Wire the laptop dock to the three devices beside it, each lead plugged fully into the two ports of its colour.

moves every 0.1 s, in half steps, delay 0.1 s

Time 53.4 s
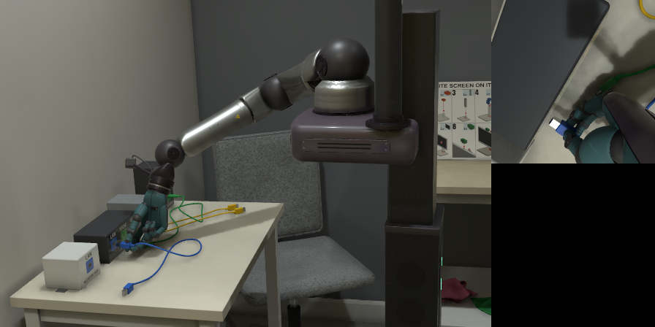C514 R421637619457540419501590544003t521555618i523575627m507570627r491533568l480533562e519561685

Rt496502499m500487496
Rt494503498m500486495
R501498498502498500500t492505497m500485495
R501498498501496496500t492514492i499489497
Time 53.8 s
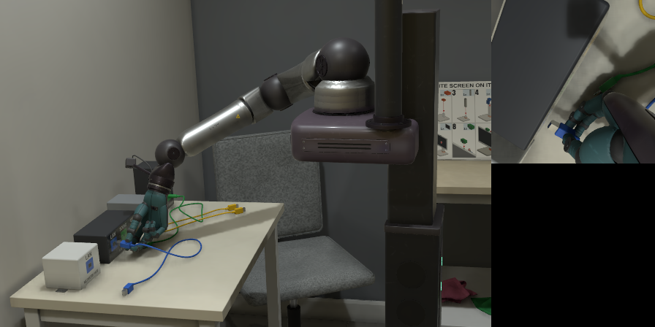C514 R421637619457540419501590544006t519549620i523570627m507568626r491533568l480533562e519561685

R500498498500494492500t493521488i499491498m500486495
R500498498501492489500t499528483m499485495
R498496499501490489500
hold
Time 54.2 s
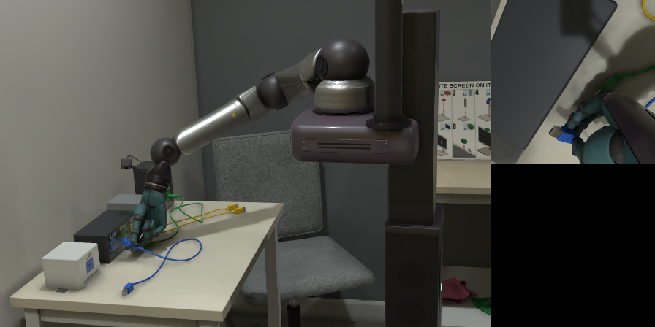C514 R421637619463543418505589545000t505558615i523568626m508568627r491533568l480533562e516560684

R498498499499496496500
Rt511492505
R500498500t510491506
hold
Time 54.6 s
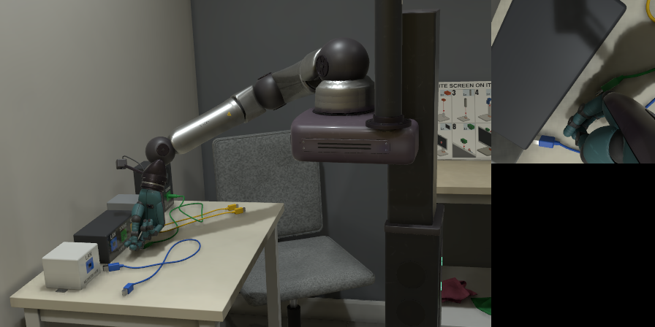C514 R420637619466543417505589544000t512561614i522561625m508564627r491533568l480533562e514560684

hold
R502496493510496498500
R502494485521490495500
R501490473541484492500
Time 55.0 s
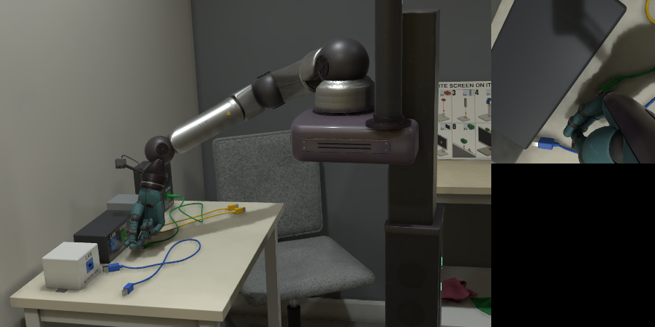C514 R420636618467547418506588547000t512559615i522561625m508563627r491533568l480533562e514559684

R500486467555478490500
R499482463566474492500
R501482463569474495500
R501484465570474499500e402430414
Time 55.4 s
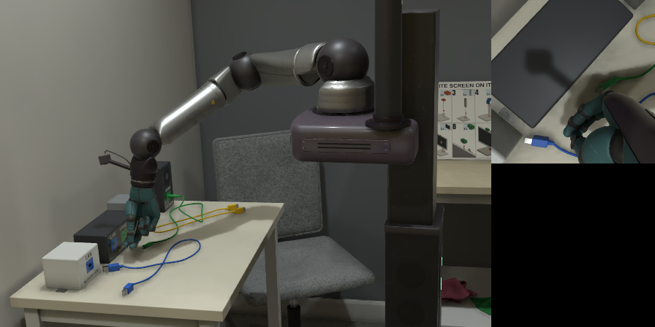C514 R421635612483577439500562578000t513558616i522561625m507563627r491533568l480533562e493540673

R504484466569474503500e412444407
R504486466568472508500
R504490466569472511500
R504494468568472516500
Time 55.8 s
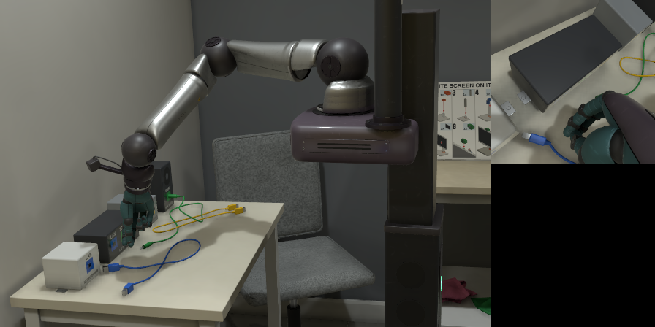C514 R421634608487596475483523596000t513558616i522561625m507563627r491533568l480533562e478531655

R507498469567474520500
R508500473562474524500
R508506475555476523500
R506510484542482520500
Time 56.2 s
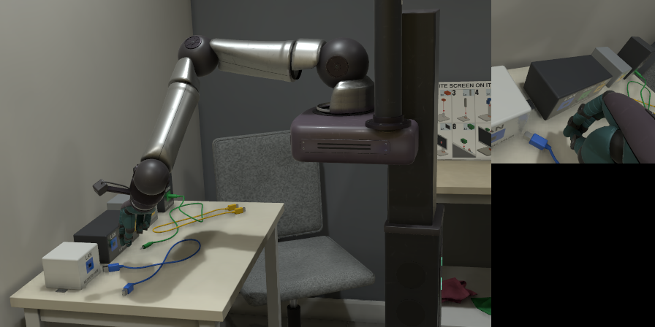C514 R421634604477597507468486594000t513558616i522561625m507563627r491533568l480533562e470530639

R504510491529488515500e484530446
hold
R504504501505498503500
R502500501
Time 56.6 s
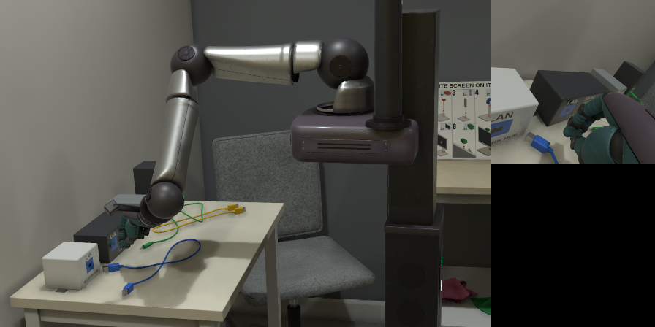C514 R421635603468592521464467587000t513557616i522561625m507563627r491533568l480533562e466534628

hold
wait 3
R505498503
hold
hold
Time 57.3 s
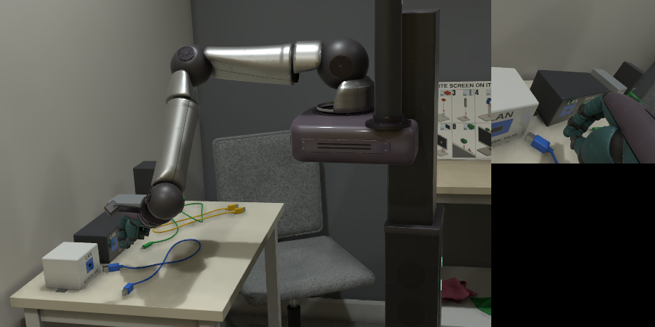C514 R422635603468592521464467587000t513557616i522561625m507563627r491533568l480533562e466534628

hold
Rt505495503i499508501m497506499
Ri499515501m497512499
Ri499515501m497512499
Ri500515500m499514500
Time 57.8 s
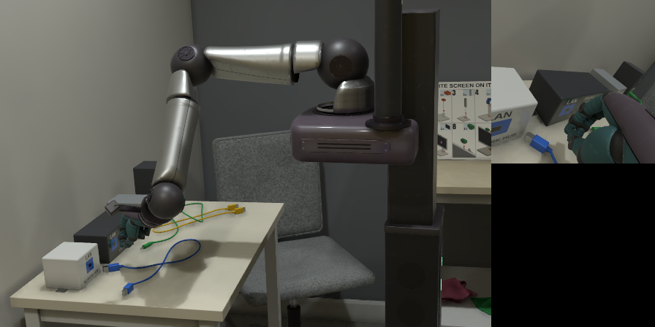C514 R422635603468592521464467587000t517554618i521568626m505567625r491533568l480533562e466534628

Ri500510499m500512500
hold
Ri500503500m500504500
hold
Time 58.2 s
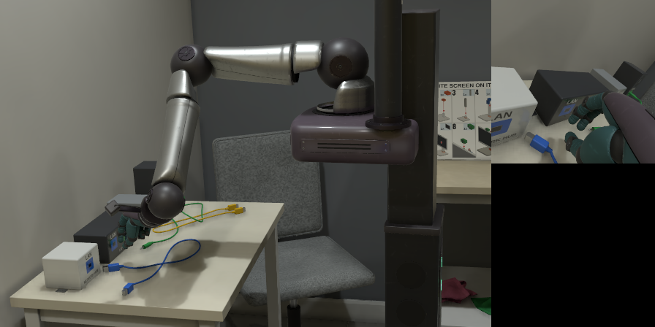C514 R422635603468592521464467587017t518552619i521584625m504584625r491533568l480533562e466534628

hold
R491506496500506500500
R482516492500510500500
R472530487500516500500
R472540487500518500500
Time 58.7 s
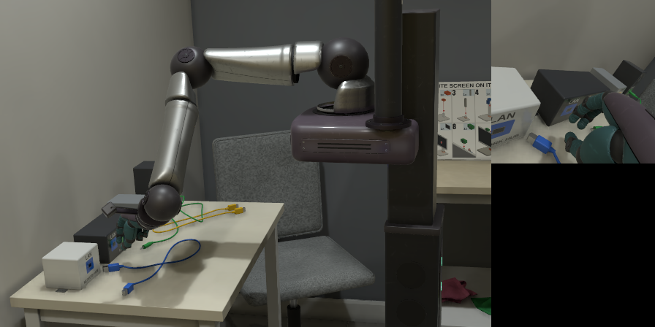C514 R420637602469592522466467588017t518552619i521584626m504584625r491533568l480533562e466536626

R476546487
R486546493
R493536498
R500524500
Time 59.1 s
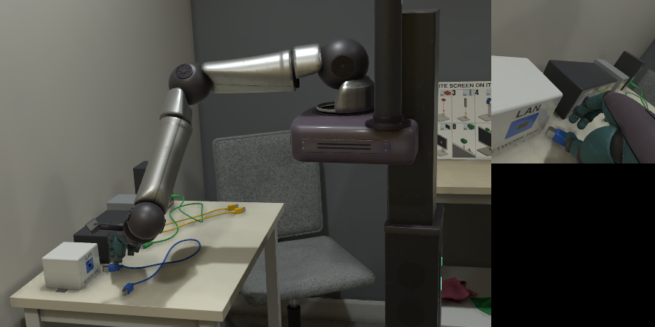C514 R415645600471593525473468591017t518552619i521584626m504584625r491533568l480533562e465544620

R502512500
hold
hold
hold
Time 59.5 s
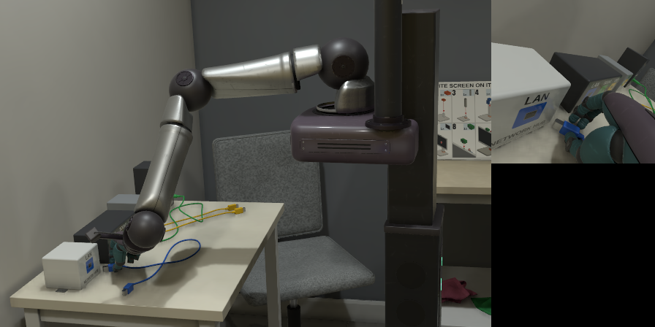C514 R415648600471592525473467591017t518552619i521584626m504584625r491533568l480533562e465547619

Rt501504498i500485500m500485500
Rt500504498i500486501
Ri500486500m500486500
Rt500505497i500485499m500487498
R502500501t500510495i500484498m500484497
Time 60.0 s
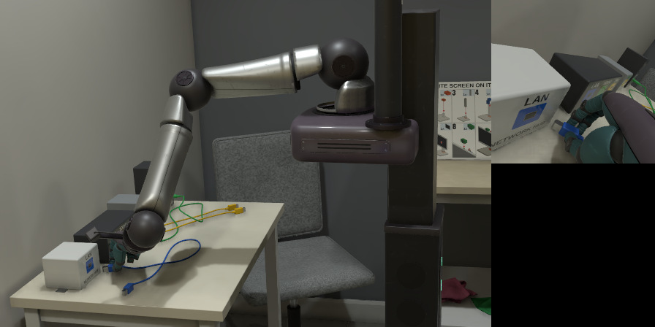C514 R415648600471592525473467591007t518552619i521575627m504574626r491533568l480533562e465547619

Rt501514492
Rt501519489
Rt501524485m500488497
Rt502527481
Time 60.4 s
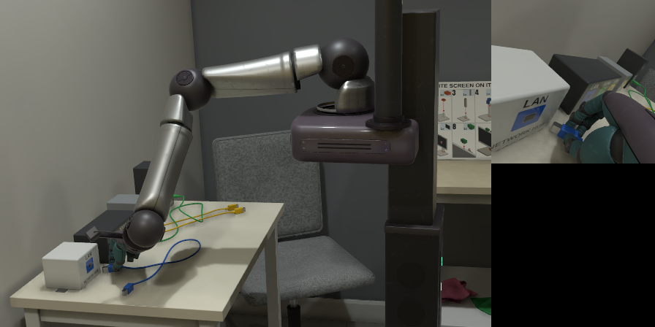C514 R415648600471592525473467591005t518551620i522572627m504570627r491533568l480533562e465547619

hold
hold
hold
R504490501
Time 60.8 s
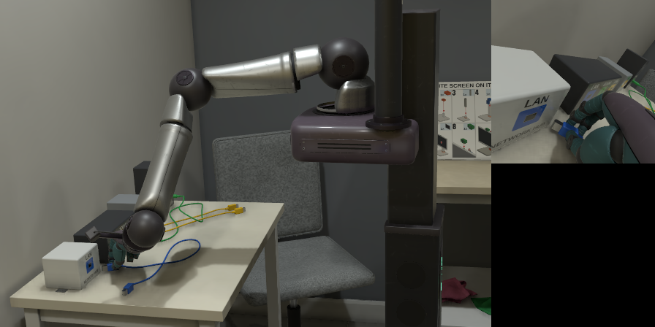C514 R415648600471592525473467590004t519555618i523575628m503571627r491533568l480533562e465547618

R507474502498502500500
R510446508494506500500
R518426516486512495500
R527422526468520489500
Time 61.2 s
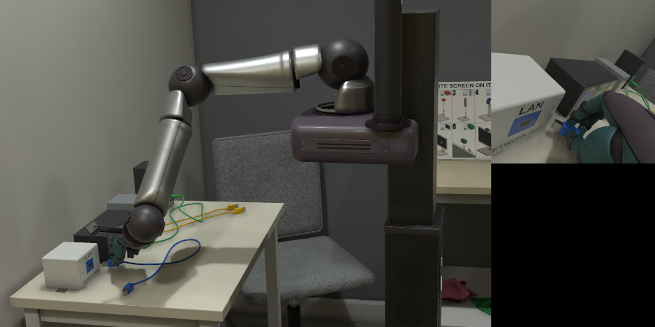C514 R416642600472593524475469592004t518555617i522575628m503571628r491533568l480533562e465540623

R535434532450524484500e534440626
R537452538437528481500e549460642
R539468540432528482500e565480649
R537480538429528487500
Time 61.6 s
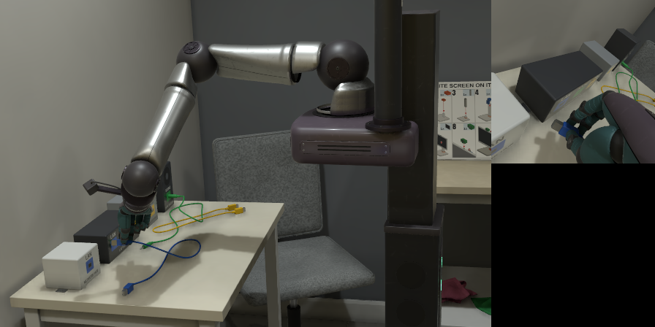C514 R422631605483599497489501599004t518555617i522575628m503571628r491533568l480533562e473531647

R537494538426526492500
R534500537425526498500
R534506537426526502500
R530514536427526506500e630566614
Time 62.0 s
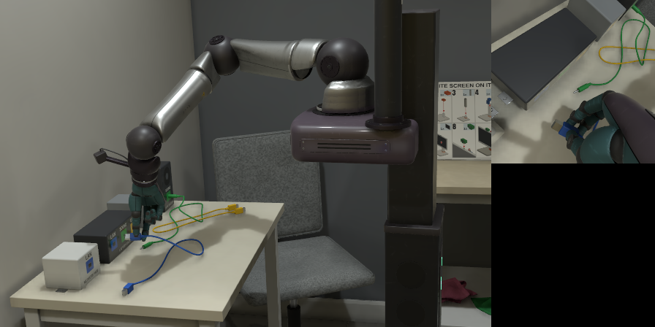C514 R428630610483588456506545589004t518555617i522575628m503571628r491533568l480533562e491535672

R527520532428526510500e636584596
R518526529433524513500e629596570
R510526522441520513500e613592546
R502522516457516511500e580574523
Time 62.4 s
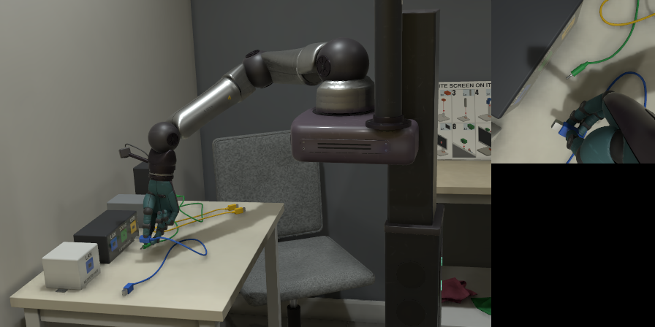C514 R432633615469560427514579559004t518555617i522575628m503571628r491533568l480533562e515551686

R499518511473510509500e550552510
R497510505487506505500e523528502
Re508512500
hold
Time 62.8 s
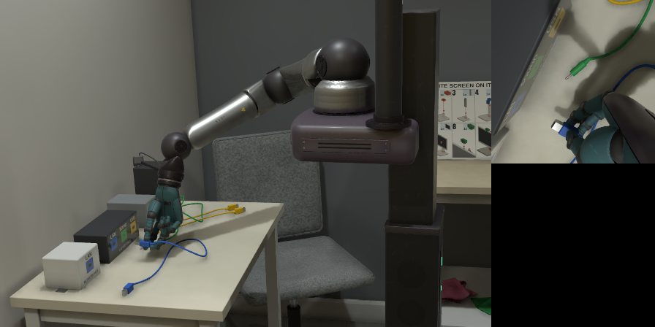C514 R431635616462546420513589544004t518555617i522575628m503571628r491533568l480533562e521558687

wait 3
R501500498
hold
R501500498
hold
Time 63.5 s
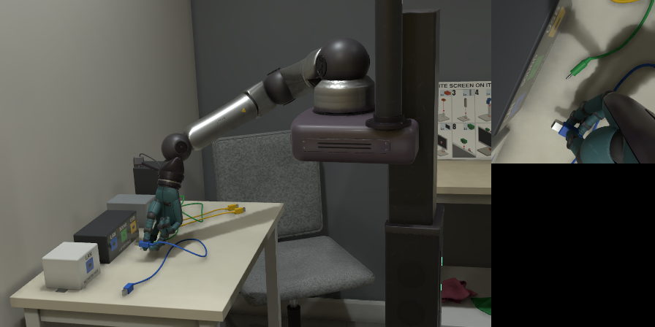C514 R431635616462546420513589544004t518555617i522575628m503571628r491533568l480533562e521558687

hold
R486500502502500500500
R470502505504500499500
R451502510506500499500
R443500512506500499500
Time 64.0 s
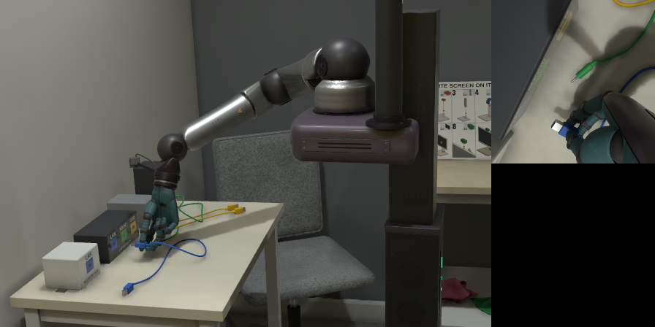C514 R428636617462547421513588546004t518555617i522575628m503571628r491533568l480533562e519557686

R451498510
R467498506
R483498504
hold
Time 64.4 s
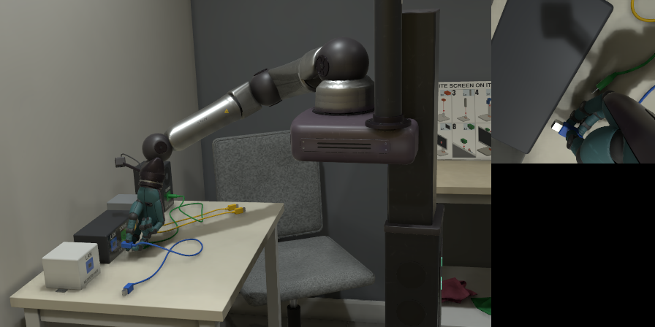C514 R419636619462549421514587548004t518555617i522575628m503571628r491533568l480533562e511557683

hold
hold
R500500500
R496500501
R494498501
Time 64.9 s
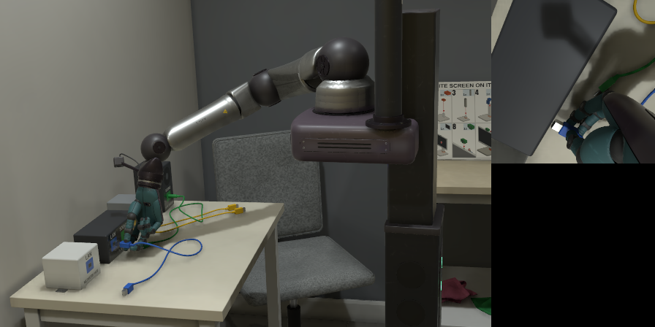C514 R418636619462549422514587548004t518555617i522575628m503571628r491533568l480533562e511557683

R492498500
R492498502
R494498501
R496498501
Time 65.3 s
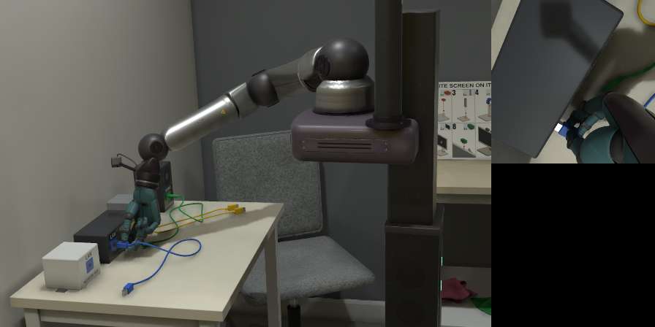C514 R417636619462549422514587548003t518556617i522576628m502572628r491533568l480533562e510557682

hold
hold
hold
R495498503
R489496505
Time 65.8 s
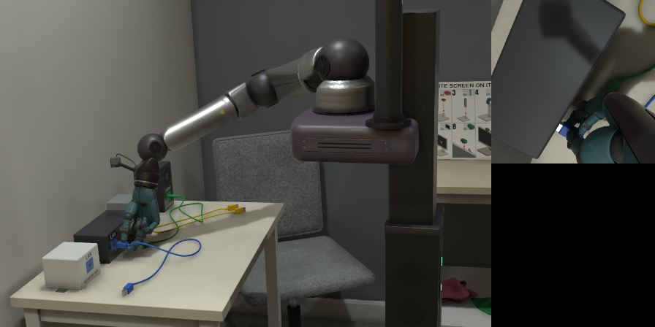C514 R416636619462549422514587548003t518556617i522576628m502572628r491533568l480533562e510558682

R483496506
R479496507
R475494506500500502500
R473494507t503500500
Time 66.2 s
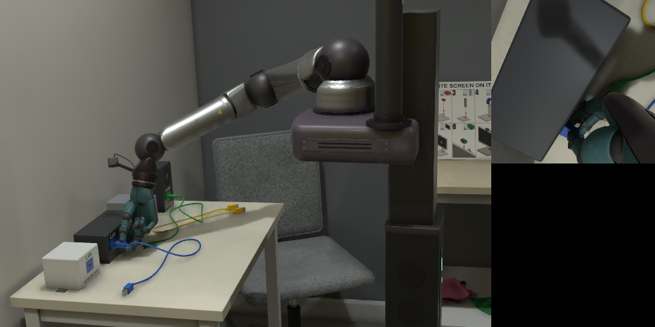C514 R415636620463549421515587548003t516556617i522576628m501572628r491533568l480533562e508558681

R473494509t506501500
R477494508t508501500
Rt509506498
Rt509510495
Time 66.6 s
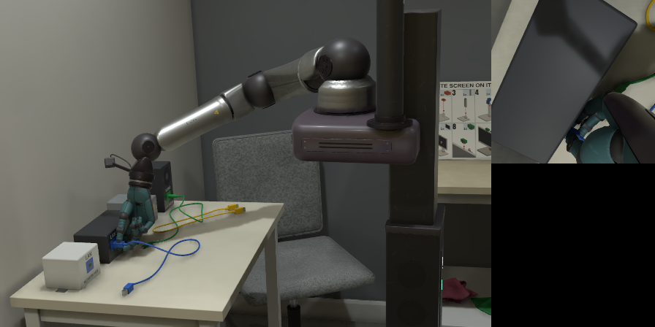C514 R413637621464550421516587548006t519551619i521573627m500570628r491533568l480533562e507558680

Rt506515493
hold
hold
R492494502
R503498497t496506495
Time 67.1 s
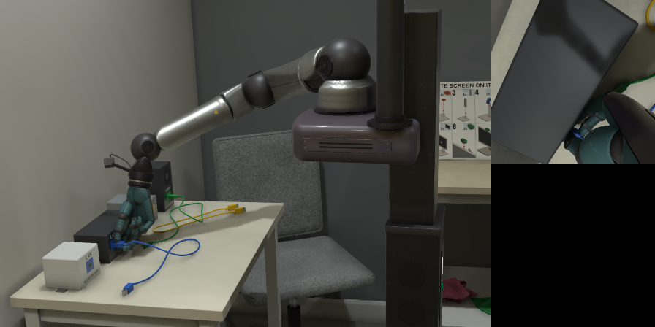C514 R413636621464550421516587547005t522553620i522574627m500570628r491533568l480533562e507558680

R503498497t493509492
Rt491512489
Rt491517487
Rt494520486m502490497
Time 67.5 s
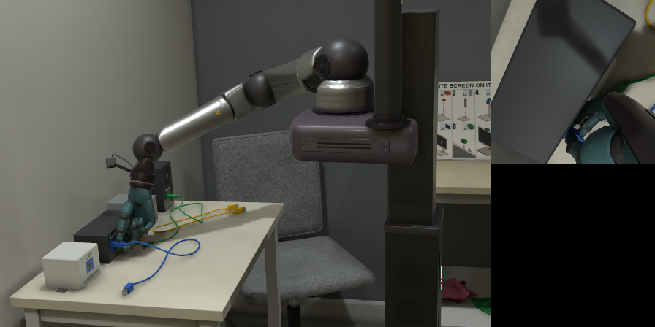C514 R414637620463549421515587548004t515552617i522573627m501569627r491533568l480533562e508558681

R500496498t499523486
Rt503500501i500508500m499508500
Rt509492504i501514500m499515500
Rt512488505i500518499m500514499
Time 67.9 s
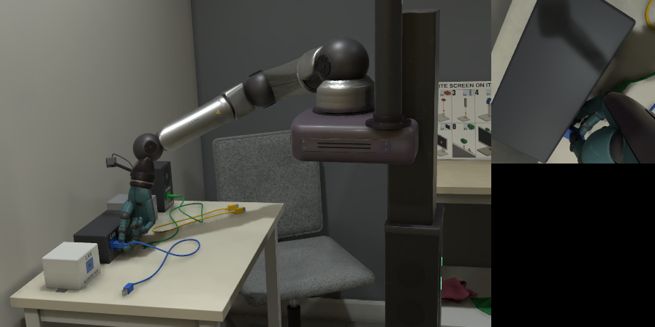C514 R414636620462549421514587548011t516553617i523581628m500577628r491533568l480533562e508558681

Rt512487503i500509499m500515499
Rt500499500i499498499m502504499
Rt493508498i499493499m502499499
Rt486516496i499494500m502495499
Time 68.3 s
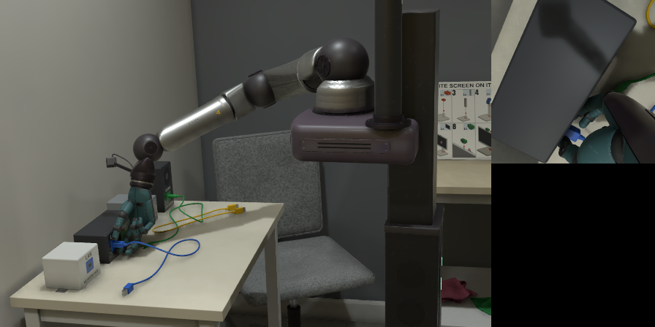C514 R414636620462549422514587548025t521546620i522586626m502587627r491533568l480533562e508558681

Rt493509498
Rt500502500i500499500
Rt505499500m501500500
Rt508498500
Rt508499499
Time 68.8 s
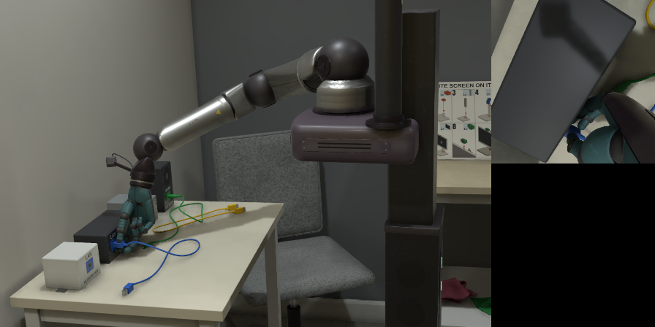C514 R414636620462549422514587548017t517552619i522583626m503584626r491533568l480533562e508558681

Rt506501498
R502498500t501503497
Rt496502500
Rt490503500
